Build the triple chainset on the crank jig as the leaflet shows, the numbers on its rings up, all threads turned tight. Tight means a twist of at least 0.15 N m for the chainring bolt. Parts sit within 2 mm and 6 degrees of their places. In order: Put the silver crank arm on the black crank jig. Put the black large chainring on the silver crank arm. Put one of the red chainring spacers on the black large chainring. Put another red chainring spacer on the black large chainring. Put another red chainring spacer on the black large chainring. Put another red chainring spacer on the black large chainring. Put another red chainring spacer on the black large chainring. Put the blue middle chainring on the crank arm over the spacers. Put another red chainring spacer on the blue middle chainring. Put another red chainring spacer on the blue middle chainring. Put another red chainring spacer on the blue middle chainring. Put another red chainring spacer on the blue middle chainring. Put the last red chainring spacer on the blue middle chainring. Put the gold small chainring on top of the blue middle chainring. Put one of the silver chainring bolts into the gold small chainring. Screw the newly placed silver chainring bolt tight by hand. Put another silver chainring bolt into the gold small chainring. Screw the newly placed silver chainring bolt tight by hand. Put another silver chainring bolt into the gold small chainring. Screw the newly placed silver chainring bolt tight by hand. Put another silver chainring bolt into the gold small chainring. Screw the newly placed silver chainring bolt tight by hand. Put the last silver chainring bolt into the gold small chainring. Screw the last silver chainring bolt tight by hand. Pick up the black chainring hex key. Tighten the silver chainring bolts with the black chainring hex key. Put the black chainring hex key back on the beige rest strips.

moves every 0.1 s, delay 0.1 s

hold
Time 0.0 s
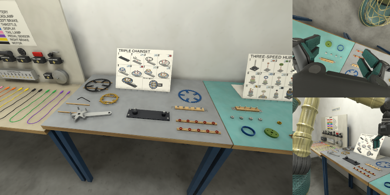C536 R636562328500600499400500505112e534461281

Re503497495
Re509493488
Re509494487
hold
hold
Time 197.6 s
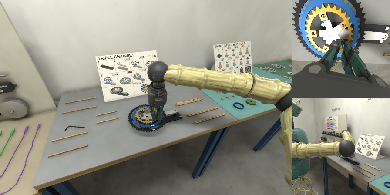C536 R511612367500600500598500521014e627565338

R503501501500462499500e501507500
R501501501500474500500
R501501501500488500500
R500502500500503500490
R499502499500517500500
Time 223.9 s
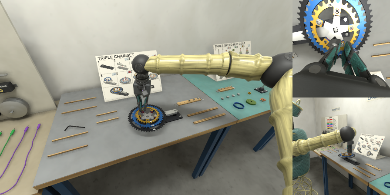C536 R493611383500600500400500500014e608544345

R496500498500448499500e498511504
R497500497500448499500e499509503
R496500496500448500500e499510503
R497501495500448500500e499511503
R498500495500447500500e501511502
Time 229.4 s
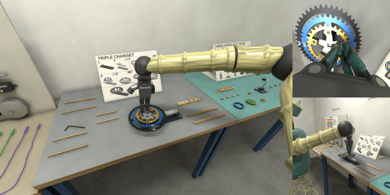C536 R496612381500600500485500599008e608534341

R499500502500480500500e501508503
R498499503500468500500e503513504
R498499503500457500500
R497499503500451500500e499513505
R496499503500449500500e499515506
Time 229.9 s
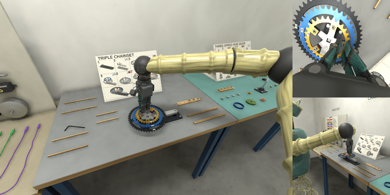C536 R496612382500600500443500582014e609538342

R496500503500448499500e498515506
R495500502500447499500e498512505
R494500500500448500500e497512505
R495500499500448500500e497513505
R496500499500447499500e499512504
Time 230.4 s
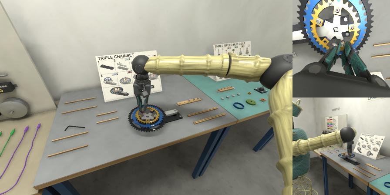C536 R493612383500600500400500499014e608545345

R496500498500447499500e497510504
R495499497499448500500e499509503
R496500496499447500500e499511503
R498501496500448500500e499511503
R498500495500448500500e501510502
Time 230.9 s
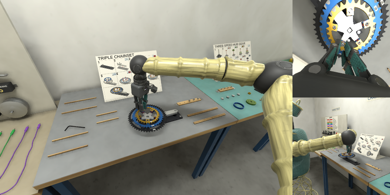C536 R491612382500600500446500416014e607551347

R499500495500448500500e500510502
R500500495500447499500e500510502
R501500496500447499500e502508501
R502500495500447500500e503508500
R503500495499448500500e503509500
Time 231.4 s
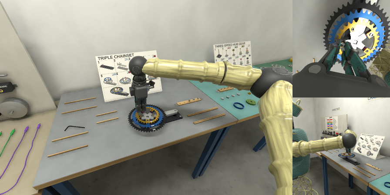C536 R491612380500600500541500409014e607556348

R504500497499447500500e503509500
R503500498500448500500e503509500
R503500498500449500500e503509500
R504500499500450499500e503509500
R505501500500450499500e505508499
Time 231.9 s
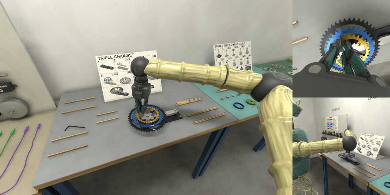C536 R493612378500600500599500483014e610561348

R504501501499452500496e504506499
R503500501499459500500e504505499
R502501501500469500500
R501502500500484500500
R500501500500498500490
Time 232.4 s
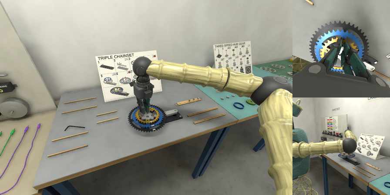C536 R495612379500600500581500559010e611564347

R499501499500513500500e498502501
R498501499500526500500
R496501499500538500500e497496501
R496501499500547500500e496495501
R495501500500551500500e496494501
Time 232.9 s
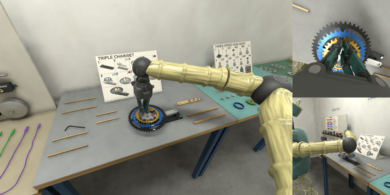C536 R494612378500600500595500532008e611563348

R495501500500551500500e496493501
R495501501501551500500e496493501
R496501502501552500500e497491500
R496501503500552500500e497491500
R497501504500553501500e497493500
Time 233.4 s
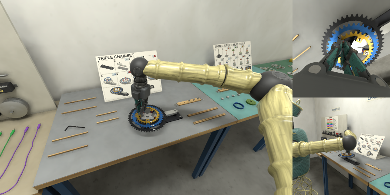C536 R492612379500600500580500441008e609559348

R498501504500553501500e497494500
R499501505501553500500e499492499
R499501505501553500500e498491499
R500501505500552500500e498491499
R501501505500552500500e500490498
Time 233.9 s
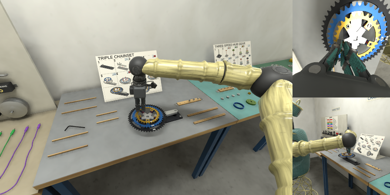C536 R491612381500600500493500400008e607555348

R502501504501552500500e502490497
R503501504501552500500e502491497
R504501503501553500500e502491497
R505501502500553500500e503490496
R505501501500553500500e502489496
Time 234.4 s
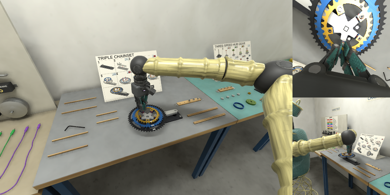C536 R492612383500600500413500450008e607550347

R505501500501552500500e502489496
R505501499501552500500e503488495
R505501498500553500500e502487495
R504501498500553500500e501487495
R503501497500551500500e499487496
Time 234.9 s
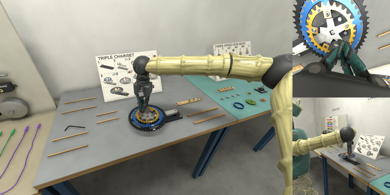C536 R495612383499600500411499546008e609543344

R503501496500551500500e501487495
R502501496500545500500e500488496
R501501497500536499500e499490497
R501501498500523499500
hold
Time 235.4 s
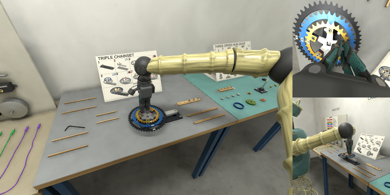C536 R496613381500600500477500597008e609537342

R500501500500502500500
hold
R500501500500499500510
R500500501500492500506
R500500501500482499500e500506502
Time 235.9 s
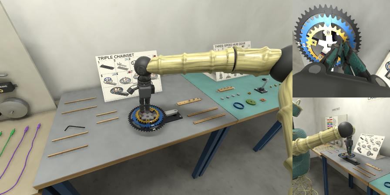C536 R496613381500600500485500599009e609536341

R499500502500469499500
R497499504500456500500e499512505
R496498504500450500500e500515506
R497499503500449500500e499513505
R496500502500448500500e498513505
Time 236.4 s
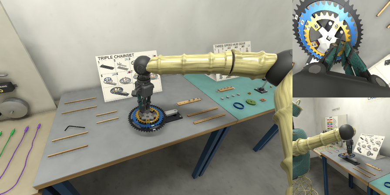C536 R495612383500600500429500571014e609541343

R495500502500448499500e498513505
R495500501500447499500e495513506
R494500500500447500500e496511505
R495500498500449500500e498511504
R496500498500448500500e497511504
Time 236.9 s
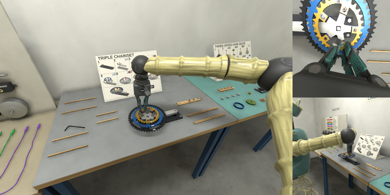C536 R493612383500600500402500480014e608547346

R496500497499447500500e498509503
R496500496499448499500e499510503
R497500496500448499500e499510503
R498500496500448500496e500509502
R499501496500455500500e502509501
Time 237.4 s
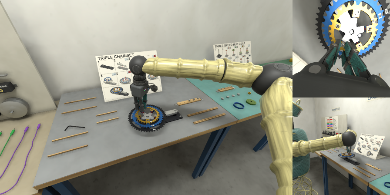C536 R491612382500600500462500408014e607553348

R500501496500465500500e501507501
R500501498500479500500e500505501
R499501499500492500490
R499502500500505500500
R500501501500517500500
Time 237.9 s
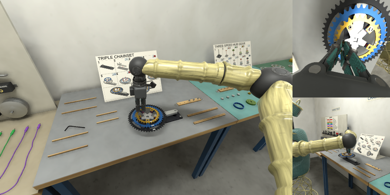C536 R491612380500600500515500401008e607556348

R500501503500532500500e500495499
R501501504500545500500e499494499
R502501505500552500500e501493498
R502501504501553500500e501492498
R503501504501553500500e502490497
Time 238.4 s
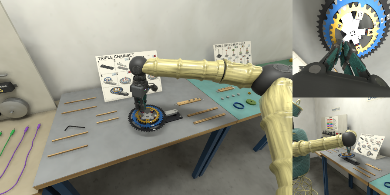C536 R491612382500600500462500408008e607553348

R504501503501554500500e503489496
R505501502500554500500e503490496
R505501501500553500500e503490496
R505501500501553500500e501488496
R505501499501552500500e502487495
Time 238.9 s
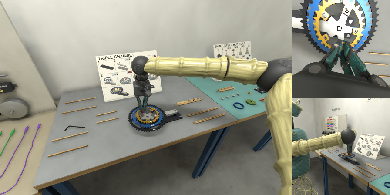C536 R493613384500600500400500493008e608548346

R505501498500552500500e502488495
R504501497500552500500e500488496
R503501497500545499500e499489497
R502501497500536500500
R502501498500523500500
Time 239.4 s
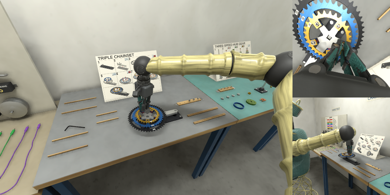C536 R495613383500600500436500577008e609541343

R501501499500510500500
hold
hold
R500499500500500499510
R500497500500500499508e499501501
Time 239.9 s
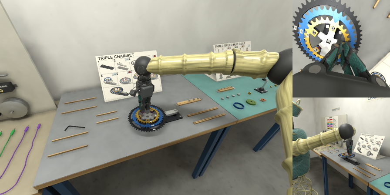C536 R496613382499600500453500588008e609539342

hold
hold
hold
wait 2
R500490500500499500503
R502482501500497500504
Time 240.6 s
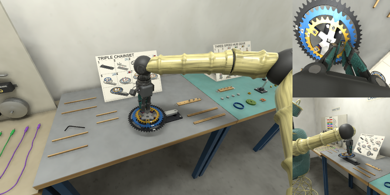C536 R496612382500600500453500588016e609539343

R508484504500487500500e507499496
R515492507500476500500e513508496
R523499511500466500500e518513495
R528501514500459500500e521515494
R529502514500455500500e521517494
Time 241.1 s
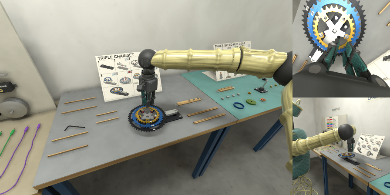C536 R502606385500600500427500568020e614540340

R529504514500454499500e520517494
R529504515500454499500e519515493
R529503514499454499500e518515493
R529502514500455499500e516513493
R528503514500456500500e516511492
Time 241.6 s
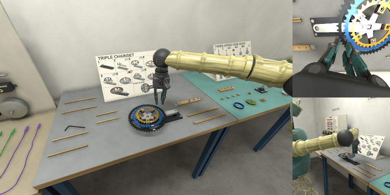C536 R518608393500600500401500489020e625549337

R528502513500455500500e515511492
R528502513500456500500e515512492
R527503514500457499500e513510493
R528503514500456499500e512509493
R527503513500456499500e511508493
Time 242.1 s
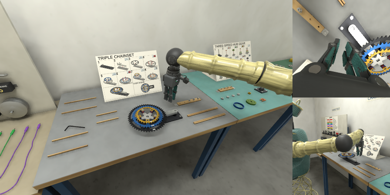C536 R534609401500600500441500419020e633555332

R528503513500457500500e511509493
R527502514500457500500e511510493
R528502514500456500500e510508493
R528503513500456499500e509505493
R528502513500456499500e508506494
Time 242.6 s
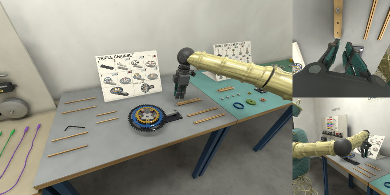C536 R549611409499600500519500402020e639560328

R526505513500460500500e508507494
R527511514500467500500e508511495
R525517512500477500500
R520522510501489500500
R514523507
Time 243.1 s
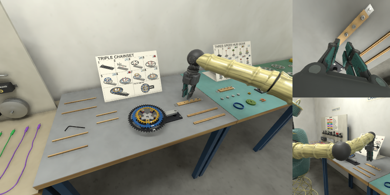C536 R564616416500600499575500434020e643565326

R509518504
R504512502
hold
R499501500
hold
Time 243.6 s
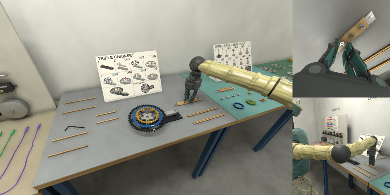C536 R569625418500600500577500436020e645568324

hold
hold
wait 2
R499501499500500500495
R499503499
R500504500e499506502
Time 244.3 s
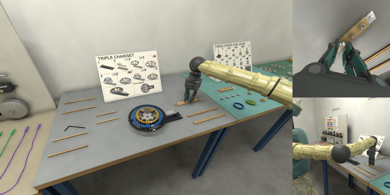C536 R568625418500600500577500436016e645568324

R500503500
hold
hold
R499500500500500500495
hold
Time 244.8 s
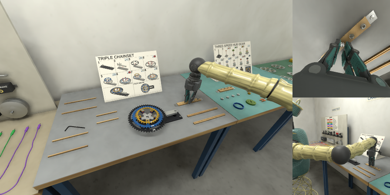C536 R568626418500600500577501436015e645570325

hold
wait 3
R499501500
hold
R500501499
R500501499500500499490
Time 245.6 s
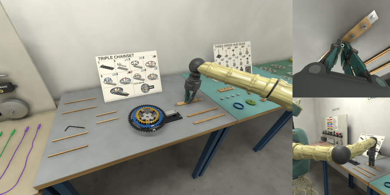C536 R568627418500600500577501436010e645570325

hold
hold
hold
hold
hold
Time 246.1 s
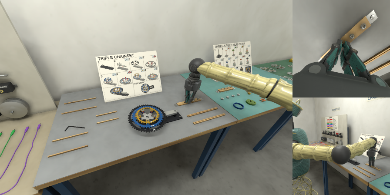C536 R568627418501600500577500436008e645570325

R499494500
R499487500
R496479496500496500500
R491474492500492500500e499492500
R484468487499488500500e498490500
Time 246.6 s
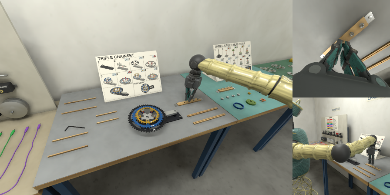C536 R567620417500600501579500439008e645567324

R477465481499483500500e497485500
R469473473500479500500e497489501
R461485466500476500500e496495503
R457495463499475500500e494496505
R456498463499475500500e492498507
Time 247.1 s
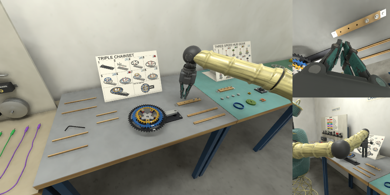C536 R552607403500600501596500472008e643561325

R456499462499474500500e491498508
R455499461499474500500e487498511
R455498462499474500500e484497513
R455499462499474500500e483498514
R455499461499474501500e481499515
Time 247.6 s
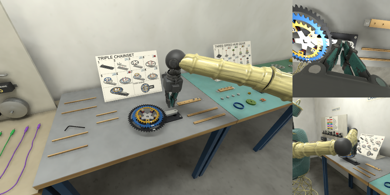C536 R528606382501600501598499520008e637559330

R456499462499475501500e478498516
R459500465499477500500e476499517
R463501468499481500500e476499516
R470504474499488500500e481500513
R478507481499495500500e486502510
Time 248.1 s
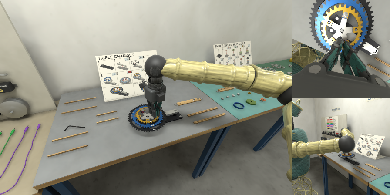C536 R507606363501600501581499558008e625558338

R487509489
R494508496
R498505499500500501500
hold
hold
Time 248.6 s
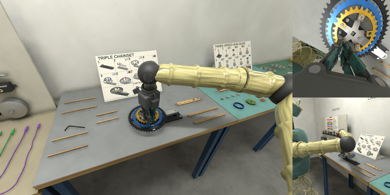C536 R502609359500600500580500560008e621559342

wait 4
R500500500
R501501500
hold
R501502500
R500502500
R500502500
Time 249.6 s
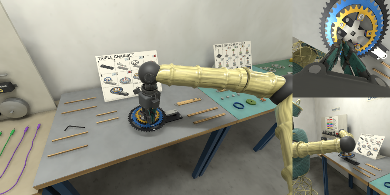C536 R502610359500600500580500560008e621559341

R500503500
R500505500
R500504500
hold
R500501500
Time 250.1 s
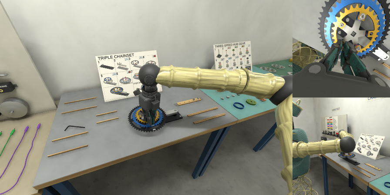C536 R502612359500600500580500560008e622560341

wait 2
R499501499500511500500e498501501
R498501499500525500500
R497501499500537500500e498493500
R496501499500546500500e495493501
R495501500500550500500e495491501
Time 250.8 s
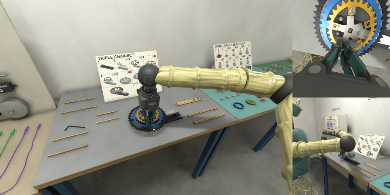C536 R501612359500600500597500522008e621558342

R495501501500551500500e494489501
R495501502500551500500e494490501
R496501502501552500500e495489500
R496501503501553500500e496489500
R497501504500553500500e495489500
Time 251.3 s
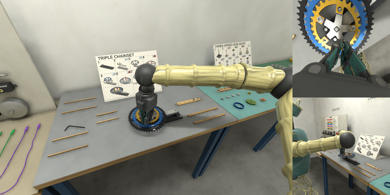C536 R499612359500600500574500433008e618553342

R498501505500553500500e496488499
R499501505501553500500e497488498
R500501505501553500500e498489498
R501501505500553500500e499487497
R502501505500553500500e498487497
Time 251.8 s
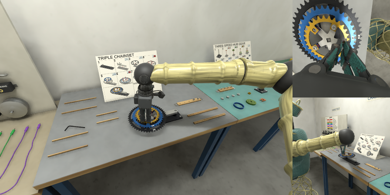C536 R498612362500600500483500401008e617547341

R503501504501552500500e499487496
R503501504501552500500e499487496
R504501503500553500500e500487495
R504501503500553500500e500487495
R505501502500553499500e501485494
